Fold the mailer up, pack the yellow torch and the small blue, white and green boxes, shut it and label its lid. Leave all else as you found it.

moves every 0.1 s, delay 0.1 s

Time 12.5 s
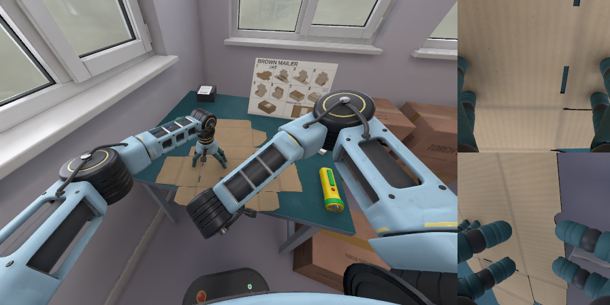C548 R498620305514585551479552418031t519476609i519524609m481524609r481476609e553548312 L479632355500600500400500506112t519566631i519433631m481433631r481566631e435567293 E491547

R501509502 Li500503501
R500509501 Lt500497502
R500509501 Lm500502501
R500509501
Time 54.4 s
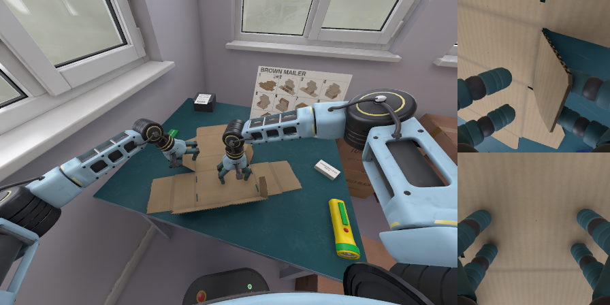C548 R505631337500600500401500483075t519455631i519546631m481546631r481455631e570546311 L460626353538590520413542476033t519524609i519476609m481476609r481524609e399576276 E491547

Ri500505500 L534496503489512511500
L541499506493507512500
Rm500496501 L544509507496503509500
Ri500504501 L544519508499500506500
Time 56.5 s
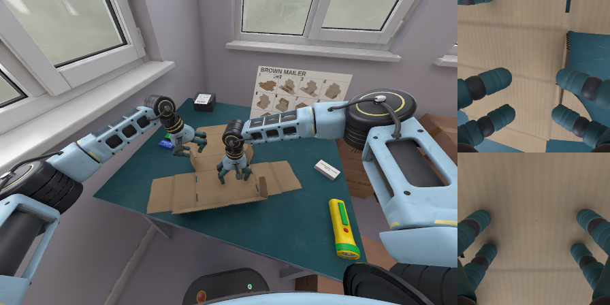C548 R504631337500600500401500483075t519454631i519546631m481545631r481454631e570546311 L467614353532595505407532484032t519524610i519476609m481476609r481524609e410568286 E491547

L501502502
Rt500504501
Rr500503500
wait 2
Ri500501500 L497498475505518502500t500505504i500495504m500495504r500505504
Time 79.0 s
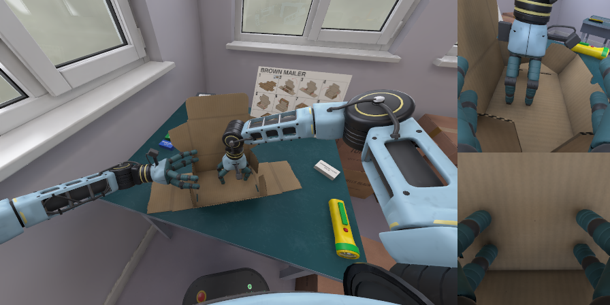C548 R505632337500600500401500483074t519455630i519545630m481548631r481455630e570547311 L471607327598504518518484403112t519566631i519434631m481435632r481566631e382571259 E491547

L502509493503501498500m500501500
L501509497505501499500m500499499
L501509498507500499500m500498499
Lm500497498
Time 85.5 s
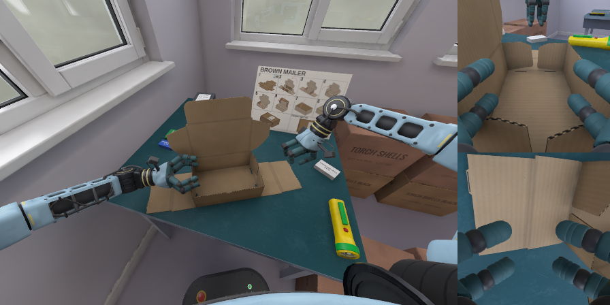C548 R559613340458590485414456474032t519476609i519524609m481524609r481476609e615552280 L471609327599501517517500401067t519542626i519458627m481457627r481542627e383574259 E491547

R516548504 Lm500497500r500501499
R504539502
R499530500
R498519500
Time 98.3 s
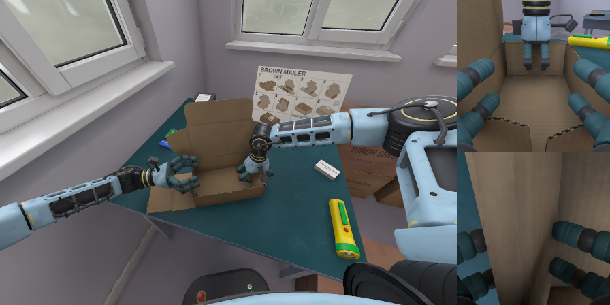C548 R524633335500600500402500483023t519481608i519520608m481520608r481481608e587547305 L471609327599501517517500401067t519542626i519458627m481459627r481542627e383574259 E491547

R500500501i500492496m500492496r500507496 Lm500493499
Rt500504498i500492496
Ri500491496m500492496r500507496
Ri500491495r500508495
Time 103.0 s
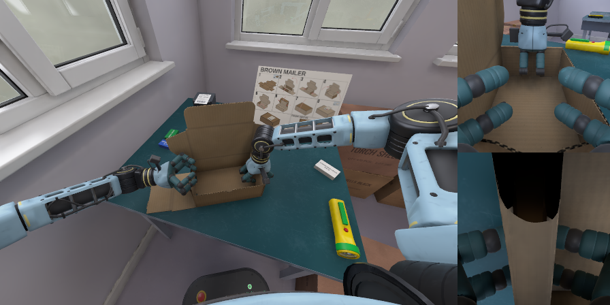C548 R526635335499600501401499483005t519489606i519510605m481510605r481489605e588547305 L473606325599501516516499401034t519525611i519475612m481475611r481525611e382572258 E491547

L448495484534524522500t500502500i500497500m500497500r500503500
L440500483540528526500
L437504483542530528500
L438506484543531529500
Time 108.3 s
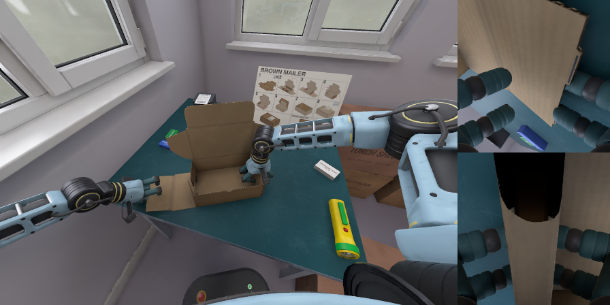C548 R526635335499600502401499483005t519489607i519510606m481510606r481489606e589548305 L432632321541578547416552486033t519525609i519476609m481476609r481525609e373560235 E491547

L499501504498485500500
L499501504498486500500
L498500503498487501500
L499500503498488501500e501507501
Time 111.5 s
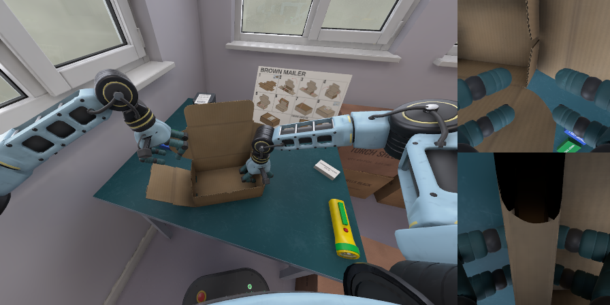C548 R526635335499600502401499483005t519489607i519510606m481510606r481489606e589548305 L457589325524597503405524483032t519523609i519476609m481476609r481524609e391559274 E491547

hold
hold
L479510496500500496500t500502502i500498502m500498502r500502502
L457520491502500491500t500511510i500488510m500488510r500512510e468507458
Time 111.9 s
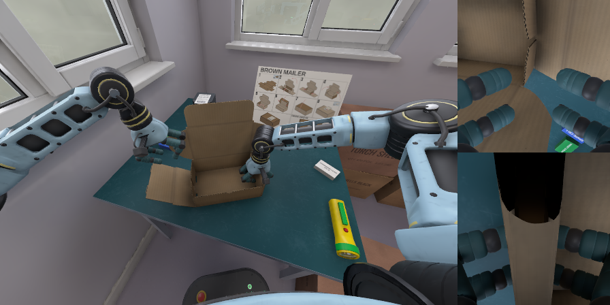C548 R526635335499600502401499483005t519489607i519510606m481510606r481489606e589548304 L456589325524597502404524483033t519524609i519476609m481476609r481524609e391559273 E491547

L438528487503500488500t500511509e458511438
L431530485503500486500t500509506
L432531485503500486500
L436533486503500487500
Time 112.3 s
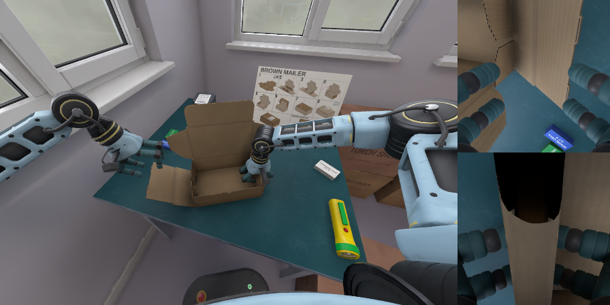C548 R526635335499600502401499483005t519489607i519510606m481510606r481489606e589548304 L438597321537593505409537484056t519536618i519464618m481464618r481536619e380562258 E491547

L451537489503500489500
L469543493502500490500
L486547497501500492500
L499546500501499492500
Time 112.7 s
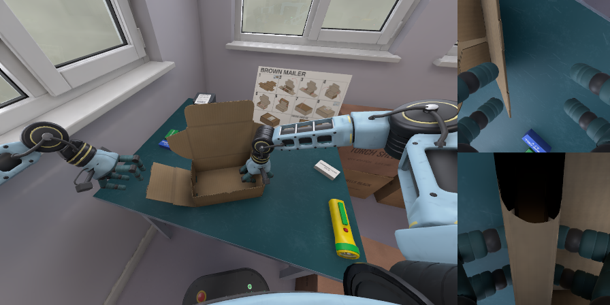C548 R526635335499600502401499483005t519489607i519510606m481510606r481489606e589548305 L423609317549587508414550485057t519537619i519464619m481464619r481536619e374563241 E491547

L516531503501499493500
L532512506501499494500
L543491508501500496500
L548478509
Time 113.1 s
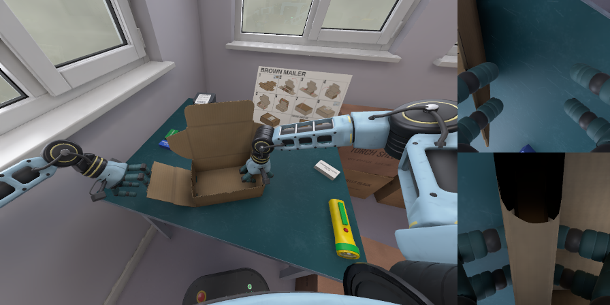C548 R526635335499600502401499483005t519489607i519510606m481510606r481489606e589548305 L430617318556582509419557485057t519537619i519464619m481464619r481536619e375567242 E491547

L550474509
L552477510
L554484510
L556491511e515504534
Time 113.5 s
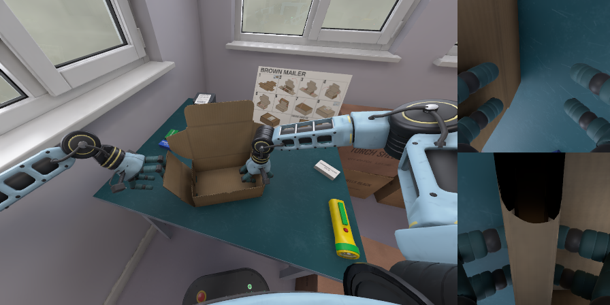C548 R526635335499600502401499483005t519489607i519510606m481510606r481489606e589548305 L444611321556582509419557486057t519537619i519464619m481464619r481536619e377568248 E491547

L554499510
L551506509
L544512508
L538517507
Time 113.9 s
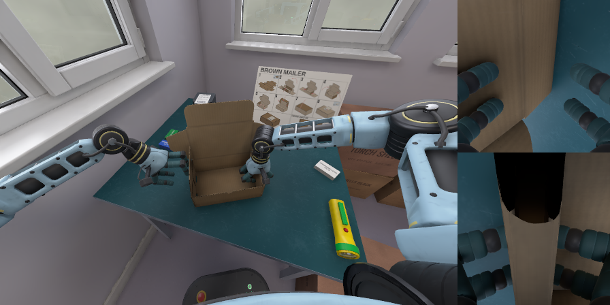C548 R526635335499600502401499483005t519489607i519510606m481510606r481489606e589548305 L461610324556582509419557486057t519537619i519464619m481464619r481536619e382570259 E491547

L532520506i500499500m500499500
L527521505
L518517503i500497501m500497501
hold
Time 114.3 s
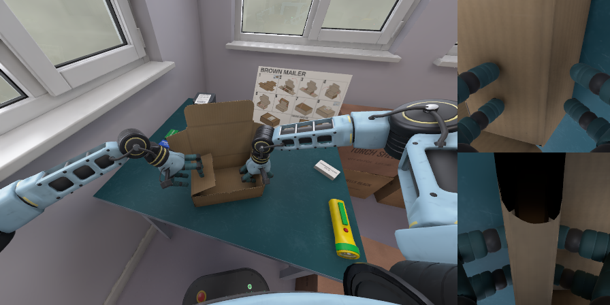C548 R526635335499600502401499483005t519489607i519510606m481510606r481489606e589548304 L472616326557582509419557486057t519537619i519464619m481464618r481536619e388574266 E491547

L504505501i500499500
hold
hold
hold
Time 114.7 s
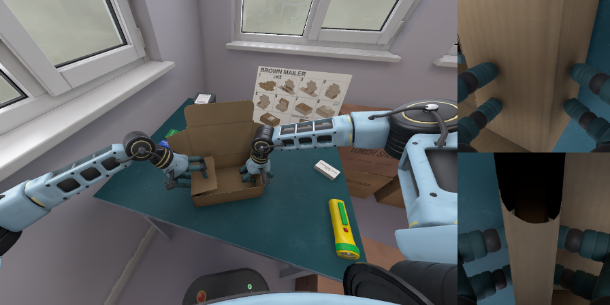C548 R526635335499600502401499483005t519489607i519510606m481510606r481489606e589548305 L473617326557582509419557486058t519537619i519463619m481463619r481536619e388575266 E491547

L502505501499500507500t500492494i500508494m500508494r500492494
L503509501497500513500
L502513501497500518500t500493495i500507495m500508495
L502514501496500520500t500503502i500505496m500501500r500503502
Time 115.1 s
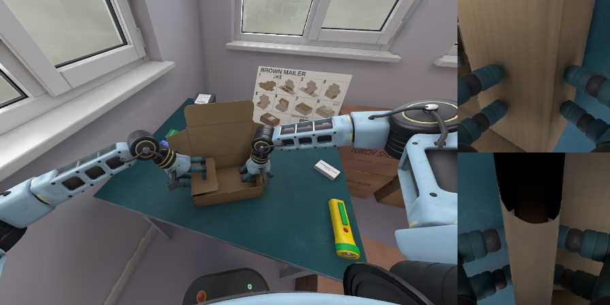C548 R526635335499600502401499483005t519489607i519510606m481510606r481489606e589548305 L473620326548587508414549485043t519529613i519470614m481470614r481530614e391574270 E491547

L501516501497500520500m500499501
L500517501497500520500t500497498i500503499m500504499r500495498
L498517501497500519500t500493496i500504500m500507498r500491496
L497517500497500519500
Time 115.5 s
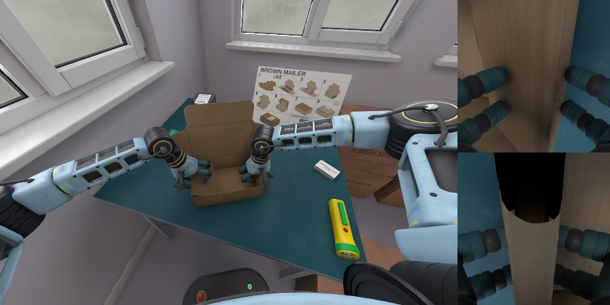C548 R526635335499600502401499483005t519489607i519510606m481510606r481489606e588548305 L472624326531595505406531484040t519530614i519473611m481471614r481530615e395572275 E491547

L497518500496500519500i500503500
L497518500496500519500m500502499r500498499
L497517500497500518500r500499500
L496515500498500515500t500498498i500503498m500503497r500496497
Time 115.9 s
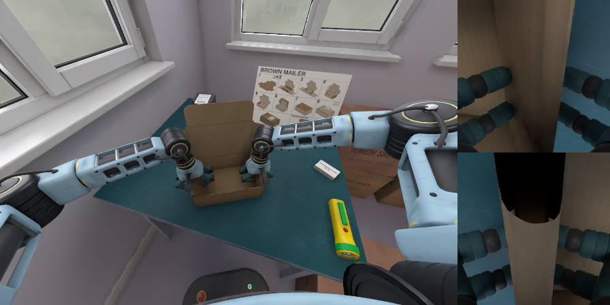C548 R526635335499600502401499483005t519489607i519510606m481510606r481489606e588548304 L471630325509600501402509483033t519526612i519476611m481475612r481525612e403571282 E491547

L496512500499500510500t500498498
L496509500t500497497i500503497m500504497r500496496
L496505499t500496497i500505496m500505496r500495496
Lt500494497i500507496m500507496r500493496
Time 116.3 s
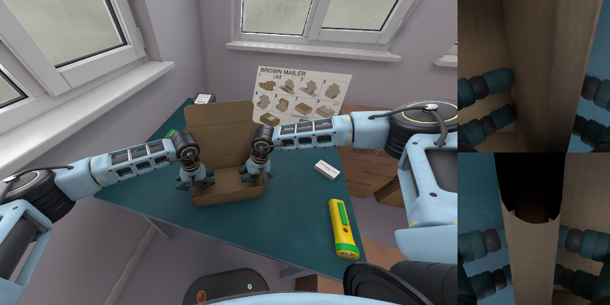C548 R526635335499600502401499483005t519489607i519510606m481510606r481489606e588548305 L469633325500600500401500483028t519523609i519479609m481478609r481521609e406571283 E491547

Lt500495498i500507497
L499501500t500496498m500506497r500494497
R500500500500500500500 L500500500i500506498m500506497
Lt500497498i500507496m500507496r500494496
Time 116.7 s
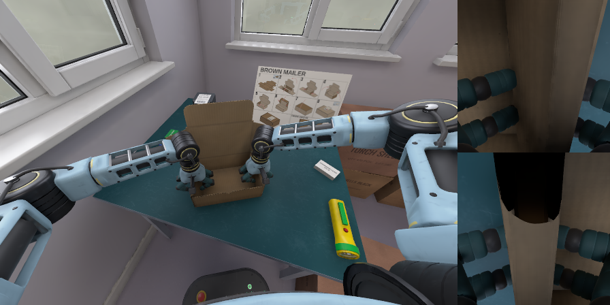C548 R526635335499600502401499483005t519489607i519510606m481510606r481489606e588548304 L469633325500600500401500483022t519519607i519481607m481481608r481519608e406571283 E491547

Lt500496498r500493496
Li500508496m500507496
Lm500508496r500492495
Rm500497498r500504498 Lt500495497i500509495m500508495
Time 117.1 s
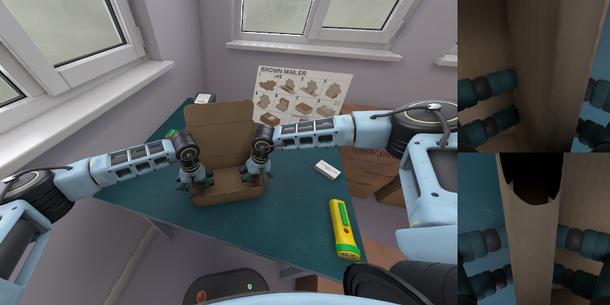C548 R526634335499600502401499483005t519489607i519510606m481510606r481489606e589547303 L469633324500600500401500483021t519519607i519482607m481481607r481518608e406571282 E491547

L499500499m500509495r500491494
L497500499i500509495r500490494
Lt500494497r500490494
L497499499i500508495m500508495r500490494
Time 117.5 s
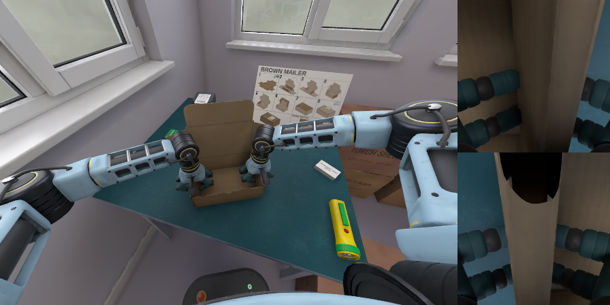C548 R526634334499600502401499483005t519489607i519510606m481510606r481489606e589547303 L469633324500600500401500483017t519517607i519484606m481484607r481517607e406571282 E491547

L497499499t500495497i500508495r500491494
Li500508495m500507495r500491494
Lt500496496m500507495
Li500507495m500507495r500492494
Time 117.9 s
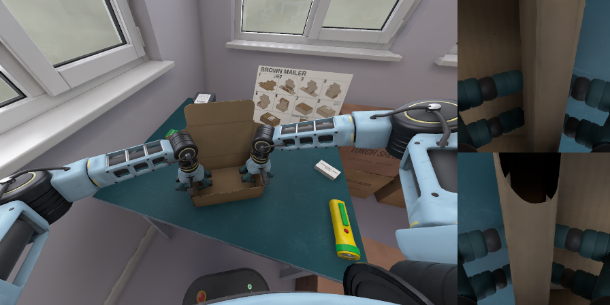C548 R526634334499600502401499483005t519489607i519510606m481510606r481489606e589547303 L468633324500600499401500483012t519515606i519487605m481486605r481514606e405571282 E491547

Lt500496496i500507495r500492494
Lm500506496r500492494
Lt500496495i500506496m500506496r500492494
Lt500494495i500508496m500507496r500490494
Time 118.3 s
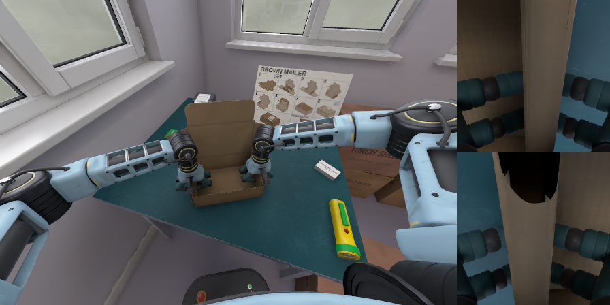C548 R526634335499600501401499483005t519489607i519510606m481510606r481489606e589547303 L468633324500600499401500483008t519513606i519489604m481489604r481512604e405571282 E491547

Lt500491494i500510495m500510495r500487493
Li500510496m500509496
Lt500492495
Lm500509495
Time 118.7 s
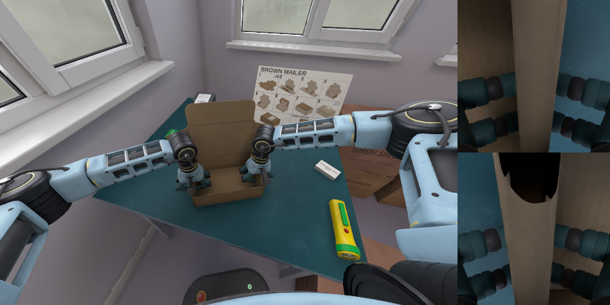C548 R526634335499600501401499483005t519489607i519510606m481510606r481489606e589547303 L468633324500600500401500483004t519511606i519491605m481491605r481511605e405571281 E491547

Li500509494r500488492
Lt500492494
L501501499t500494495i500508495m500507496r500490494
L501503499t500495496i500505497m500505497r500492495
L501506499t500496497i500504498m500503498r500493496
L501507499i500503498m500502499r500494496
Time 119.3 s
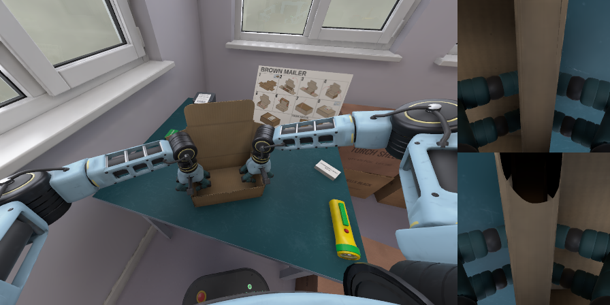C548 R526634335499600501401499483005t519489607i519510606m481510606r481489606e589547303 L468633324500600500401500483004t519511606i519491606m481491606r481511606e405571281 E491547

L502508499i500503499r500495497
L502510499t500497498i500503499m500502500
L502511499i500502500r500496499
L502513499t500498500i500503498m500503498r500496499
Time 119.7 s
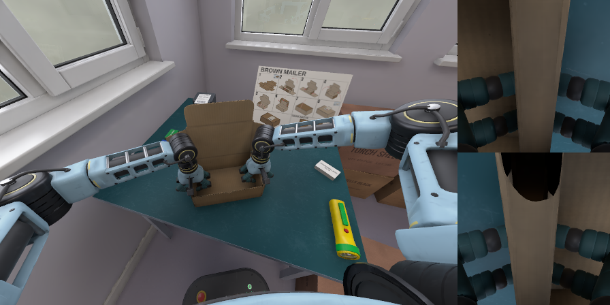C548 R526634335499600502401499483005t519489607i519510606m481510606r481489606e589547304 L468634325500600500401500483004t519511605i519491606m481490606r481511605e405572282 E491547

L502513499
Lt500499500i500503499
L501512499
Lm500502499r500496499
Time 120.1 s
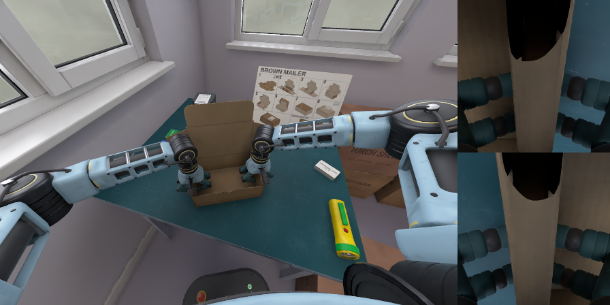C548 R526635335499600502401499483005t519489607i519510606m481510606r481489606e589548304 L468635325501600500401501483005t519511606i519491605m481490605r481511605e405572282 E491547

hold
hold
hold
L501508499
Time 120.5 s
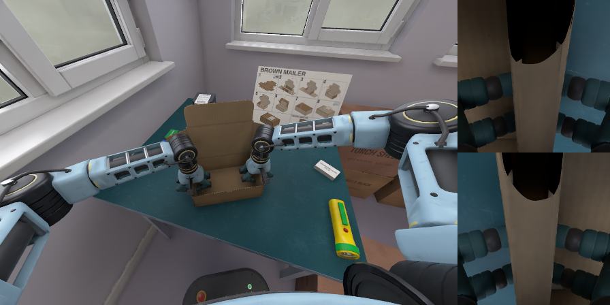C548 R526634335499600501401499483005t519489607i519510606m481510606r481489606e589548304 L468635325501600500401501483005t519511606i519490605m481490605r481511605e405572282 E491547

R499501500499500499500 L501504500
L500501500
R496501502498500499500 L497499501
R490501506499499499500 L491498505500500500500
R482501511 L483499509500499500500
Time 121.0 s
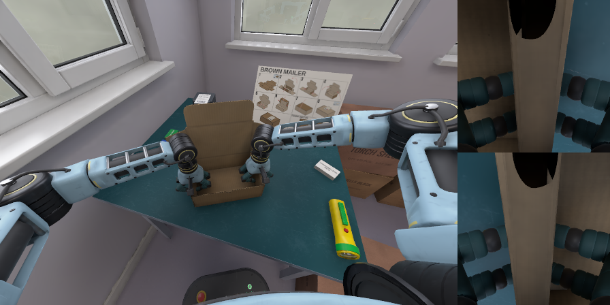C548 R525634335499600500401499483005t519489607i519510606m481510606r481489606e588547304 L467634325500600500401500483006t519512606i519490606m481490606r481511606e404572282 E491547

R475501514500498499500 L476499511500498500500
R469501516 L472499513m500503498
R467501517500498500500 L469500514500498501500
R466501518500498500500 L469500515
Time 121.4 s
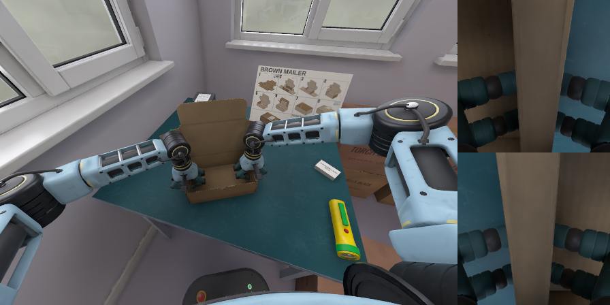C548 R519634339500600500402500482005t519489607i519510606m481510606r481489606e581548307 L461634328500600500402500481006t519512607i519490606m481490606r481511606e402571279 E491547

R467501519500497500500 L469500515500498501500
R467501519 L469500515500498500500
R469502517500498500500 L472500513500498500500
R474502514 L476500511
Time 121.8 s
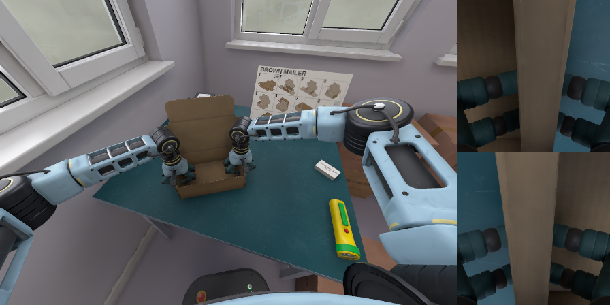C548 R509634345500600500402500480005t519489607i519510606m481510606r481489606e571551310 L451634333500600500402500479006t519512607i519490606m481490606r481511606e399570278 E491547

R482502509500499500500 L484500507i500503497
hold
hold
Rm500498499
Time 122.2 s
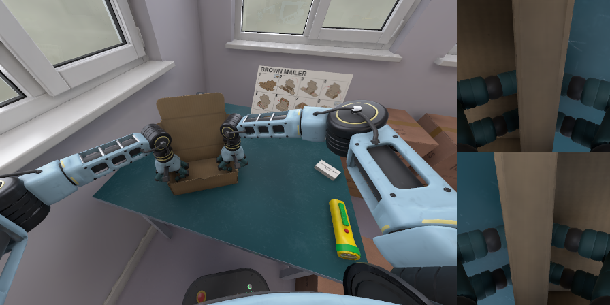C548 R503634349500600499402500478005t519489607i519510606m481510606r481489606e564552311 L445634336500600500402500478006t519512607i519490606m481490606r481511606e397570276 E491547

hold
hold
Lt500498499 B501500497
B504501487
L501500500500500500500 B508502473
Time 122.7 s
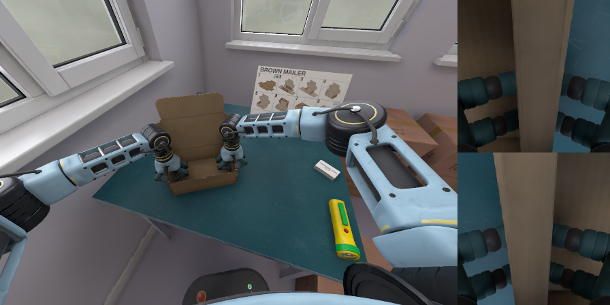C548 R502634349500600500402500478005t519489607i519510606m481510606r481489606e564553312 L445634336500600500402500478006t519512607i519490606m481490606r481511606e397570276 E491547

Li500503498 B513504459
Ri500497497 B517504447
B520505436
B522505429
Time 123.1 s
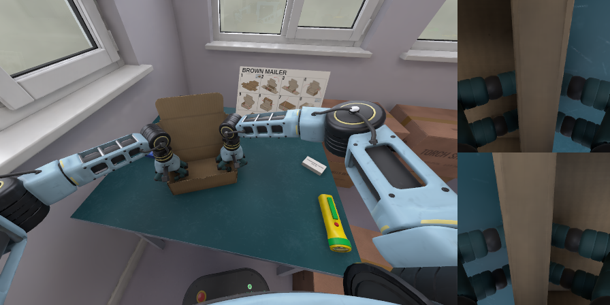C548 R503634349500600500402500478005t519489607i519510606m481510606r481489606e562553312 L445634336500600500402500478006t519512607i519490606m481490606r481511606e397570273 E491547

B523506424
B524505422
B524505422
B523505426
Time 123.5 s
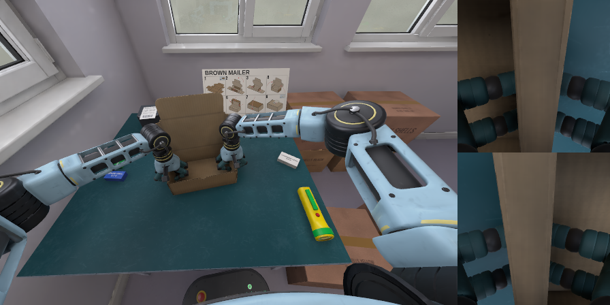C548 R503634349500600500402500478005t519489607i519510606m481510606r481489606e562553312 L445634336500600500402500478006t519512607i519490606m481490606r481511606e397570272 E491547

B521505433
Lr500495497 B518505442
R501501499 B515504453
B510503466
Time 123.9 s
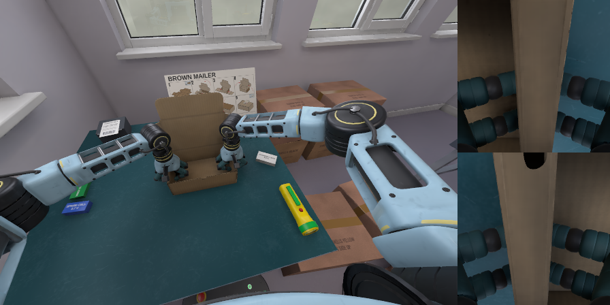C548 R502634349500600500402500478005t519489607i519510606m481510606r481489606e563552311 L445634336500600500402500478006t519512607i519490606m481490606r481511606e397570273 E491547

B506501481
hold
hold
hold
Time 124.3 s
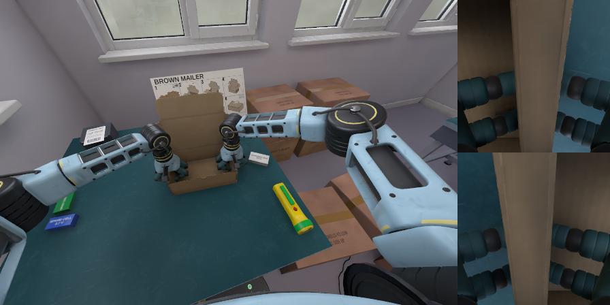C548 R502634349500600500402500478005t519489607i519510606m481510606r481489606e564552311 L445634336500600500402500478006t519512607i519490606m481490606r481511606e397570276 E491547

hold
R500499500t500501499i500498499m500499500r500502499 L501499500t500499499i500502499m500502499r500497498
Rt500501500i500499500m500499500r500501500 Lt500499500i500501500m500501500r500499500
R499499500500499500500t500498500i500502500m500502500r500498500 L501499500500499500500t500502500i500498500m500498500r500502500
R499497500t500496500i500504500m500504500r500496500 L501497500t500504500i500496500m500496500r500504500
R499489500t500490500i500510500m500510500r500490500 L501489500t500510500i500489500m500489500r500510500
R501478500t500487501i500512502m500512502r500487502 L500478499t500512502i500488502m500488502r500513502
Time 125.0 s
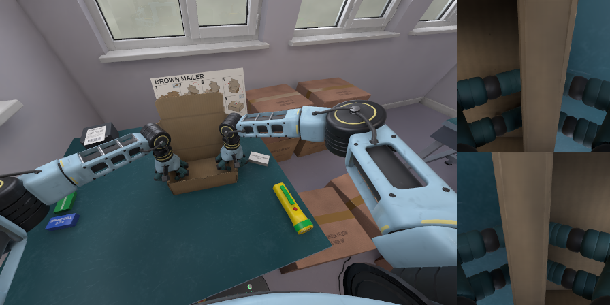C548 R502634349500600499403500478011t519485608i519513607m481513607r481486607e563552311 L445634336500600500403500477012t519515607i519487607m481487607r481514607e397569276 E491547

R504463500t500491501r500490502 L496463498t500508502i500490502m500490502r500509502
R508452500t500496501i500506502m500506502r500495502 L493451497i500494502r500505502
R512442502 L489442496m500497501
R513440502 L488441496
